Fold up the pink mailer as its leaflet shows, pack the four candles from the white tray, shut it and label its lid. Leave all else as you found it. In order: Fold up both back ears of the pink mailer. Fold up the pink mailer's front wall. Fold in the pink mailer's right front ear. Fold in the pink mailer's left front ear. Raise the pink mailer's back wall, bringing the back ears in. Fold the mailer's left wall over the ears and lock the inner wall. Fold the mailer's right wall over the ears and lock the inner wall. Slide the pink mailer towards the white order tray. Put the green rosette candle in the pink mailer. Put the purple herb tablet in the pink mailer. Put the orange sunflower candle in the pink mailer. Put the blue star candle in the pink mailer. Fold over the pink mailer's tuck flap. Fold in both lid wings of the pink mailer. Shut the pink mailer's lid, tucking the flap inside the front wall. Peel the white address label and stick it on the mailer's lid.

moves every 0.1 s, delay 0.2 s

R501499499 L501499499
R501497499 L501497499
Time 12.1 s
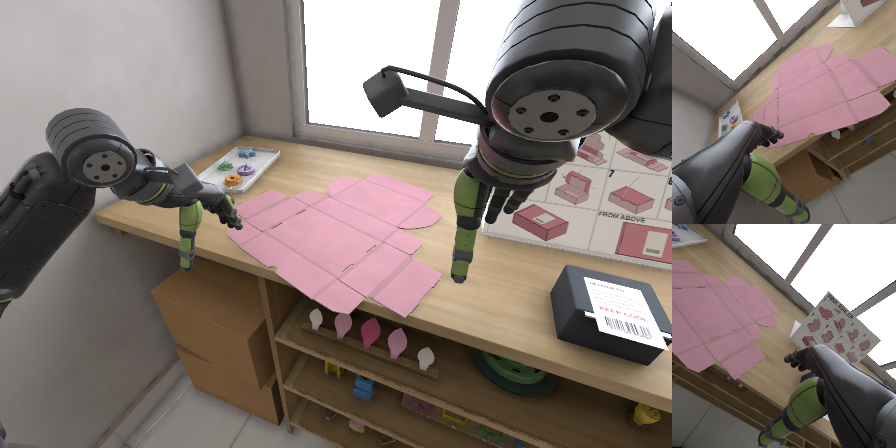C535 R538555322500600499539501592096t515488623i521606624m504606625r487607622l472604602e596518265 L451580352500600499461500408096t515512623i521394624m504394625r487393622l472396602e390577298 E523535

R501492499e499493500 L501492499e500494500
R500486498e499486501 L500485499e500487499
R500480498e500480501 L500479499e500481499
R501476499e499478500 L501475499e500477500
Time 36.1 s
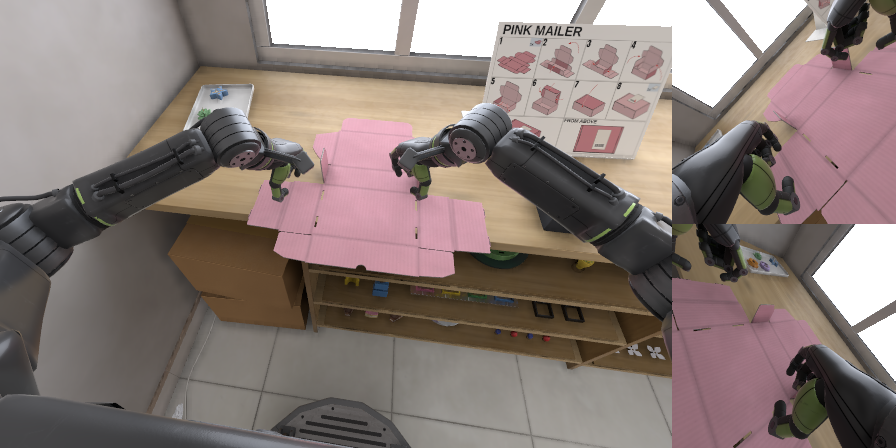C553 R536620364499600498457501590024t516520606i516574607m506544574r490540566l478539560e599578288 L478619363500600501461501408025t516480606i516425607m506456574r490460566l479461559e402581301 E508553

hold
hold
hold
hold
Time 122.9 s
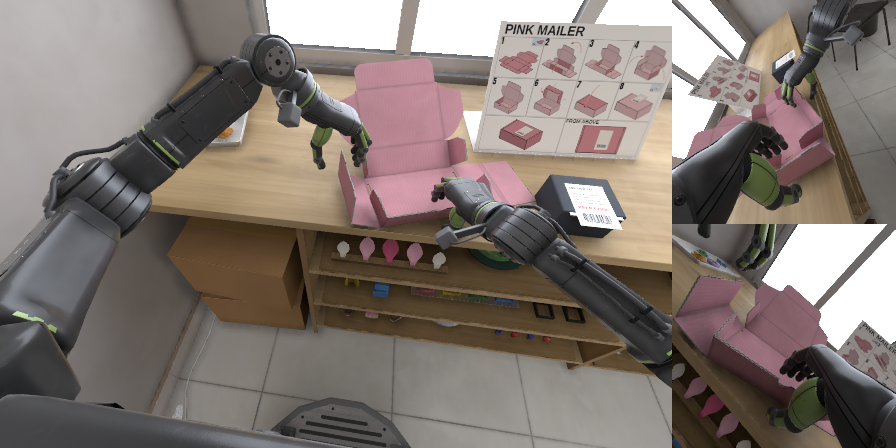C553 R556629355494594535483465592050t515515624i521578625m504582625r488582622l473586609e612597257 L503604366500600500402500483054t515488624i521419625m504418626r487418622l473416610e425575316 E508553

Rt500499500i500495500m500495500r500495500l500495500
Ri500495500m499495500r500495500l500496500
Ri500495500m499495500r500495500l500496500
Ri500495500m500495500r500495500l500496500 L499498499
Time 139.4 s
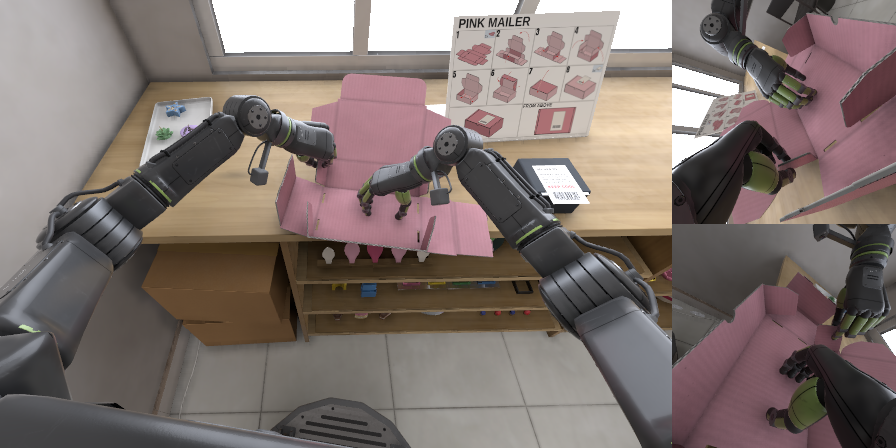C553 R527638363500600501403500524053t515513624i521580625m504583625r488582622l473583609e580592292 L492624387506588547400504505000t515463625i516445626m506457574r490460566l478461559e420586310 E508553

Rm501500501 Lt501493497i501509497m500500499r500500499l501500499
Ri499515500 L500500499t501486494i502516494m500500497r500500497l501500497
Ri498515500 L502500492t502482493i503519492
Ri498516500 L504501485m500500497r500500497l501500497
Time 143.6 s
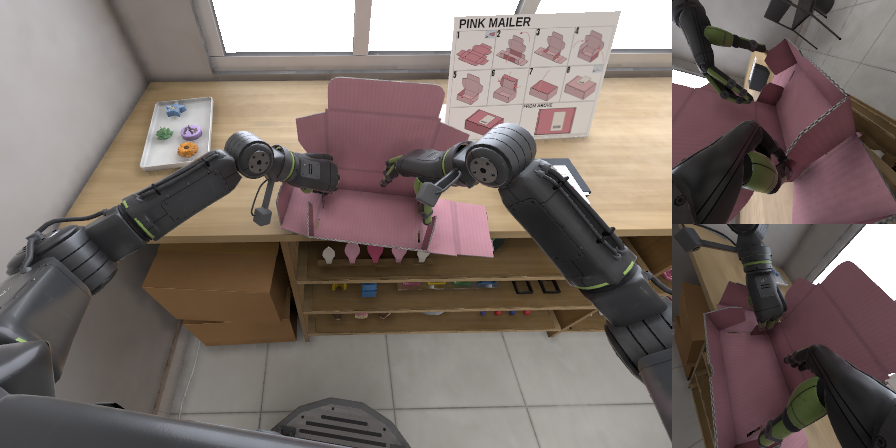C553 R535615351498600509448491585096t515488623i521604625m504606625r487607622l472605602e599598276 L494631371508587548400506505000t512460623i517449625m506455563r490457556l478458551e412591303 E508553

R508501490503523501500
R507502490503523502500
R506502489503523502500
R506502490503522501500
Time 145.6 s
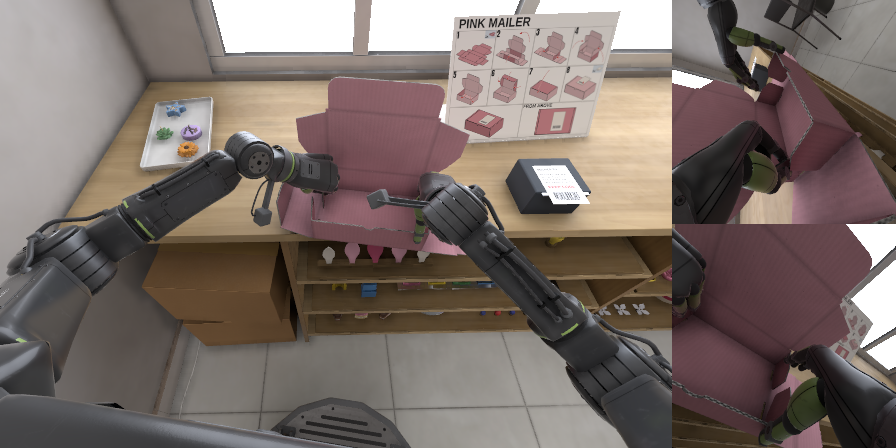C553 R543623350504598520521480596096t515489623i521604625m504606625r487607622l472605602e590609271 L495631371508587548400506505000t511460623i517449625m506455563r490457556l478458551e412592303 E508553

R501500503t501501500
R502501504
Rt501500500
hold
hold
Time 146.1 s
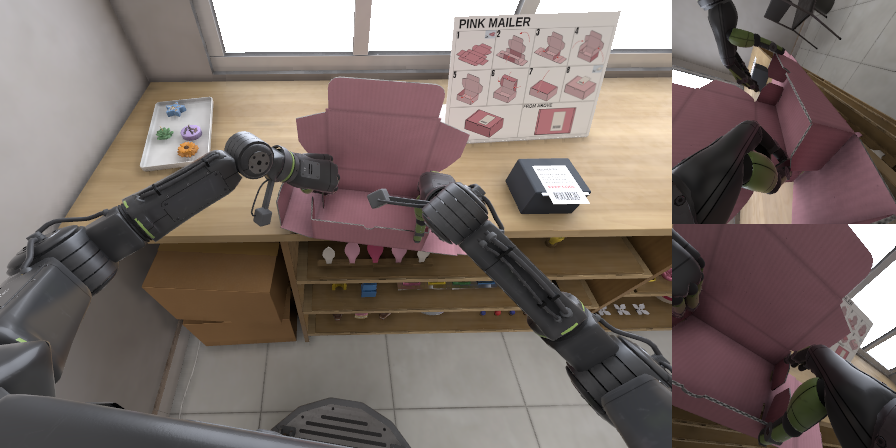C553 R543623351504598520521480596096t516489623i521604625m504606625r487607622l472605602e590608271 L495631371508587548400506505000t511460623i517449625m506455563r490457556l478458551e412592303 E508553

Rt500502500
hold
Rt500504500
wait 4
Rt500496500
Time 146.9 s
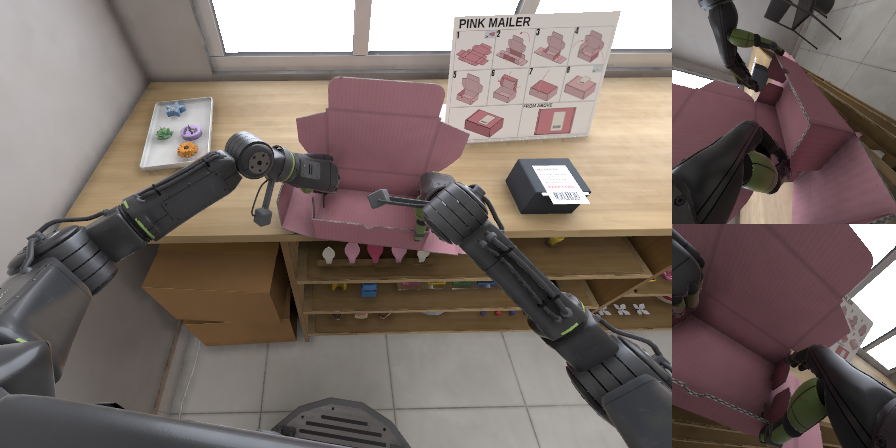C553 R543623351504598520521480596096t515491622i521604625m504606625r487607622l472605602e590608271 L495631371508587548400506505000t511460623i517449625m506455563r490457556l478458551e412592303 E508553

Rt500494500i500507497m500502499
Rt500487496i500512494m500509495r500505497l500502499
Rt501482490i500521486m500515490r500514492l499509494
Rt501481486i500521485m500516489r500516489l499513490
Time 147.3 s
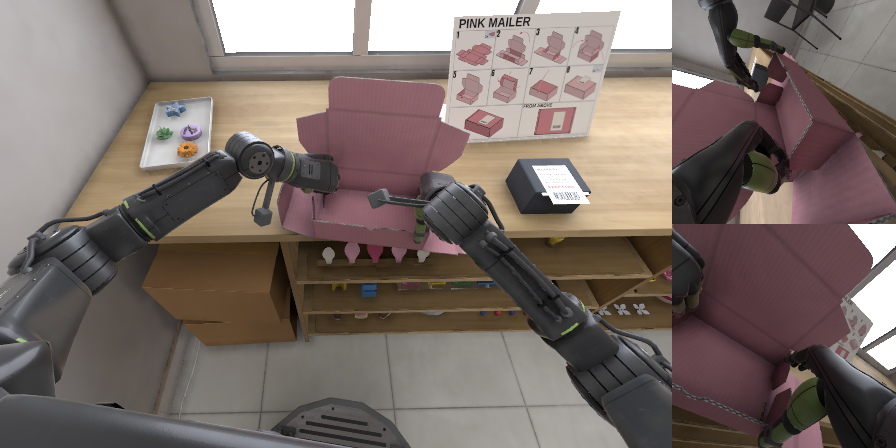C553 R543623351504598520521480596096t515483621i521608623m504609624r487608621l472605602e590608271 L495631371508587548400506505000t511460623i517449625m506455563r490457556l478458551e412592303 E508553

Rt499487489i500515488m500515489r500516487l498517484
Rt499494493i500507493m500510492
Rt497498497r500507494
Rl499503496
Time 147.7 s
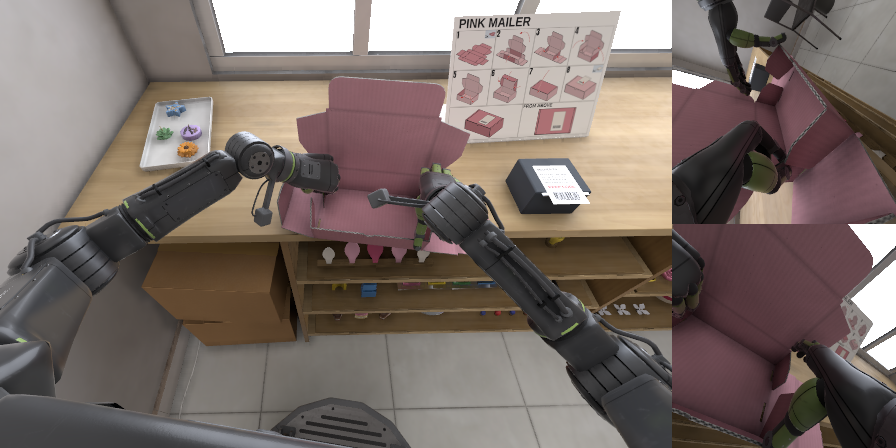C553 R543623351504598520521480596096t515465608i521629608m504629610r487627607l470622587e590608271 L495631371508587548400506505000t511460623i517449625m506455563r490457556l478458551e412592303 E508553

Rt501504504i500492507m500492507r500494506l502493507
R500501502t502512509i500488510m500488510r500489510l502489511
R501501502t502511509i500488510m500488510r500488509l502490510
R501501502t500509507i500494505m500494504r500494504
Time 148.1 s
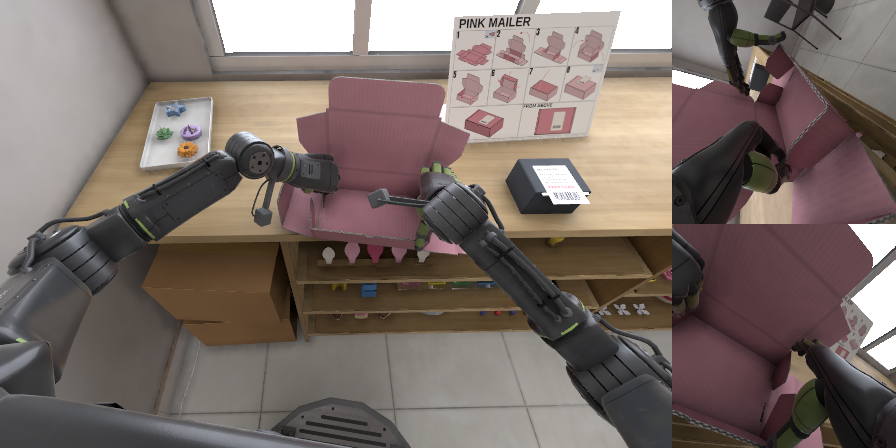C553 R543623351504598520521480596096t515468611i521623613m504624615r487624611l472616593e590608271 L495631371508587548400506505000t511460623i517449625m506455563r490457556l478458551e412592303 E508553

R502502503t500498500i500497502m500497502r500494504l500499501
R501503504t500499498i500496501m500499499r500495504l499498501
R501503503 L499516499498501502500
R501502502t500504502i500496502m500497501r500495503l500497502
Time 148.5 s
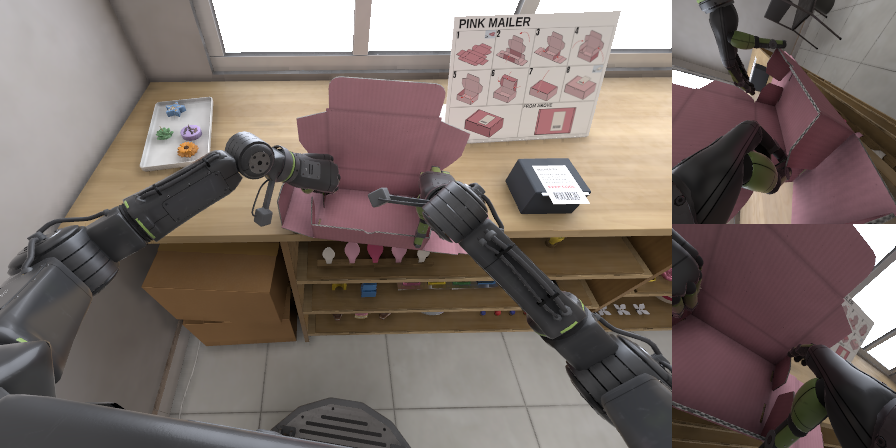C553 R544624352504598520521480596096t515471614i521615619m504617619r487615617l472611598e590608271 L495631371508587548400506505000t511460623i517449625m506455563r490457556l478458551e412592303 E508553

R502502502
R502502503t500504502i500498501
R501502504t500504502i500497502m500497502r500497501l500498502
Rt500505502i500497502m500497502r500497501l500497502
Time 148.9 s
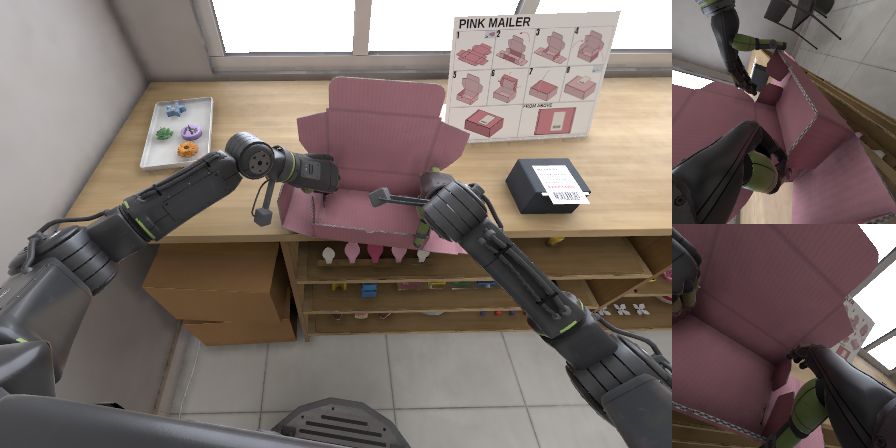C553 R544624353504598520521480596096t515474615i521611620m504614620r487610620l472608600e590608271 L495631372508587548400506505000t511460623i517449625m506455563r490457556l478458551e412592303 E508553

Rt500505502i500496502m500497502r500497501l500497502
Rt500507503i500495502m500496502r500497501l500497502
Rt500501501i500505497m500503499r500507496l500507495
Rt502500501l500507495
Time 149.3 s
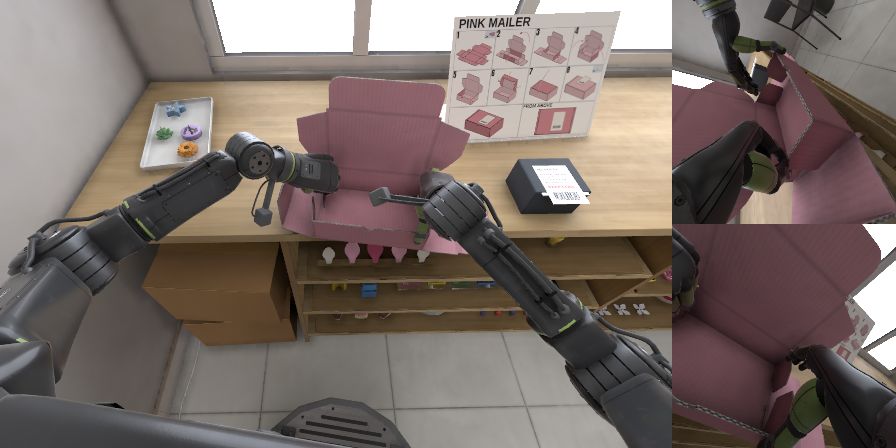C553 R544625353504598520521480596096t515480618i521607623m504610622r487607621l472605602e590608271 L495631372508587548400506505000t511460623i517449625m506455563r490457556l478458551e412592303 E508553

R501501501t500499500l500504497
Rl500503497
R501502502
R501503503
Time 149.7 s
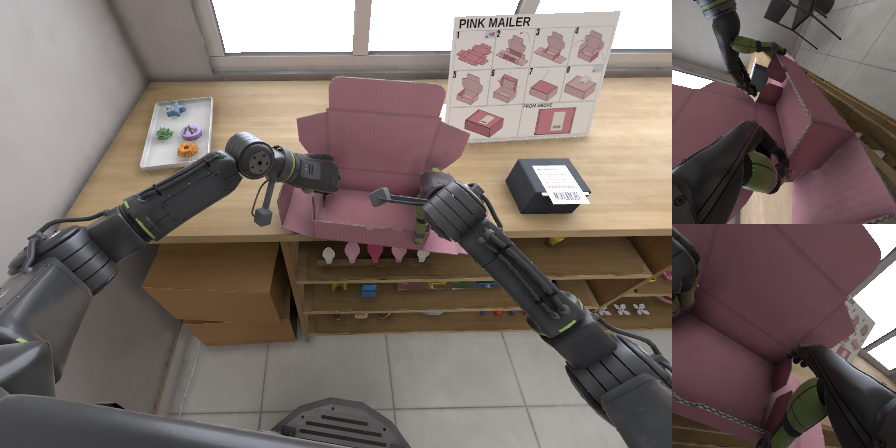C553 R544625353504598520521480596096t516480618i521613619m504614621r487615617l473609599e590608271 L495631372508587548400506505000t511460623i517449625m506455563r490457556l478458551e412592303 E508553

R501504503
hold
hold
hold
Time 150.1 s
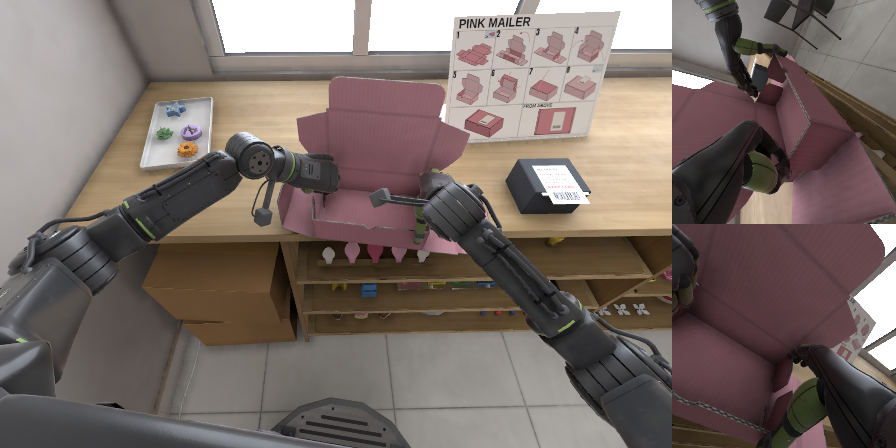C553 R544626354504598520521480596096t515480618i521614619m504614621r487615617l473609599e590609271 L495631372508587548400506505000t511460623i517449625m506455563r490457556l478458551e412592303 E508553

R501503501
R501506501
R501507501
R500507501
R500509501
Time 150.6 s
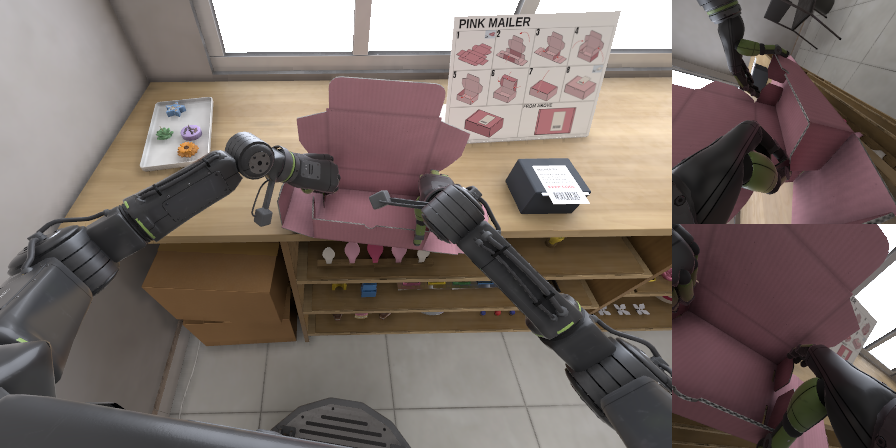C553 R544627354504598520521479596096t515480618i521614619m504614620r487615617l473609599e590609271 L495631372508587548400506505000t511460623i517449625m506455563r490457556l478458551e412592303 E508553

R501511501499500500500
R501510502 L499517499
R501509502
Rt500502501m501500500r500496503l499499501
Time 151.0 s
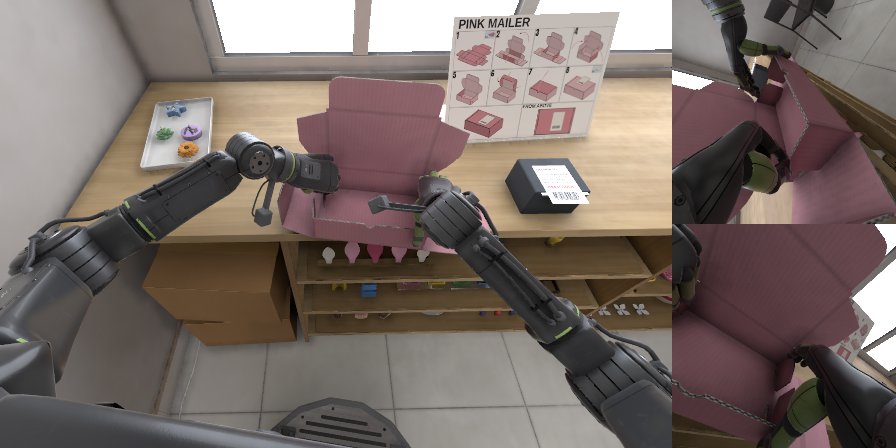C552 R544628354505597523521477595096t515480618i521614619m504616619r487615617l473609599e590610270 L495631372508587549400506505000t511460623i517449625m506455563r490457556l478458551e412592303 E508553

Rt500506503i500498501m501499501
Rt500507503 L501501502500500500500t508473488i506529485
R501509502 L501500501499500501500t503488496i502514495
R501511502r500499500 L500501500499500500500t499500500i500499500
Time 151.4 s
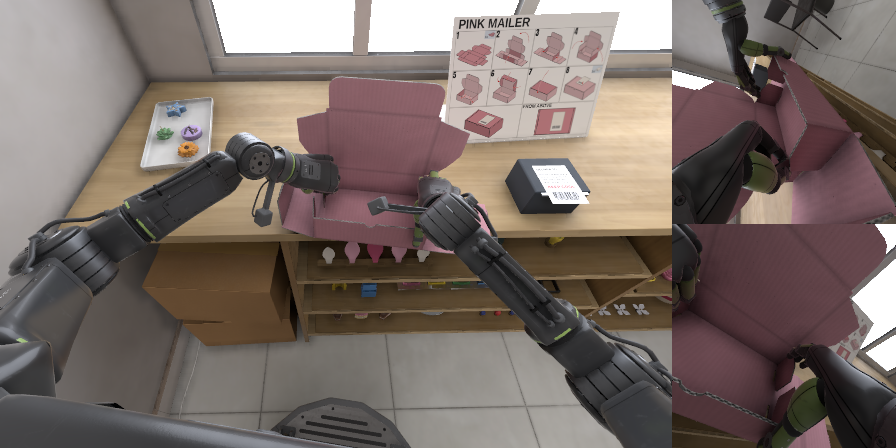C553 R544628354505597523521476595096t514482620i521612620m504617618r487611620l472608600e590610269 L495631372508587549400506505000t511460623i517448626m506455563r490457556l478458551e412592303 E508553

R501511500t501502500 L499500499t499502500i500498500
R501511500t501500500 L499498501t500504499i500495500
R501512500i500501500 L499497503499500501500t502512500i498484500m500501504r500501502l500501501
L498496504t504514500i498479499m500501507r500502506l501502505
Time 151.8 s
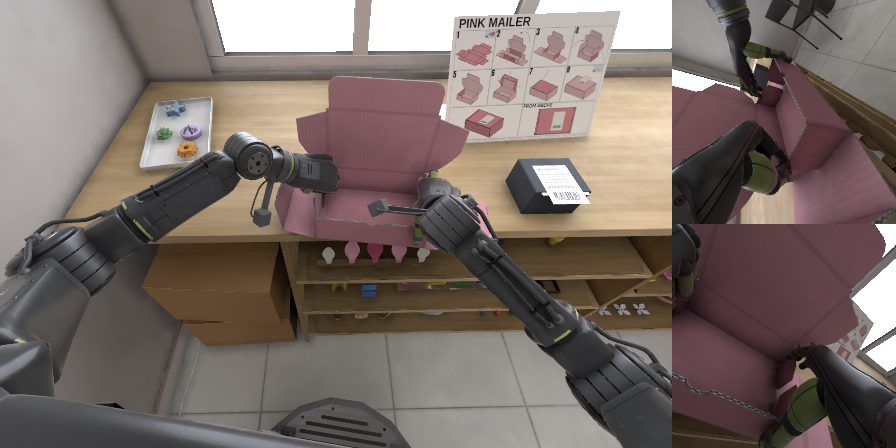C553 R544629354505597524521475595096t514485620i521612620m504622617r488610620l472608600e590610268 L494630371508587548400506505000t510464624i517448626m506455563r490457556l478458551e411592302 E508553

R501512499 L499495503499500501500t504509501i498483499m500502505r500501504l500501503
R501513499m500491504l500499500 L498494503t503502500i500496499m500500506r500503504l501502504
Rt501500500 L497484498498500500500t501498500r500502504l501502503
R501513498 L494470492i500504500
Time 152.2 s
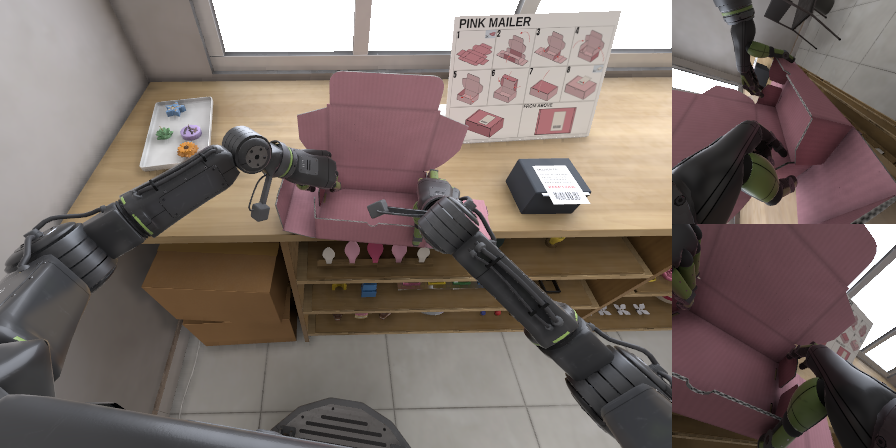C553 R544630354505597525521474594096t515484620i521613620m504626615r488610620l472607600e590611268 L493628372507588547400505505017t514475624i515429626m506457570r490459561l478460555e412590303 E508553

R501513498 L493464489496500501500m500500502l500500502
R501514499t500502501i500499500 L492468490492500501500r500500502
R501514499t500504501m501487506 L493476494488500502500m500500501
Ri500498500 L494482497485500502500r500499501l500499501
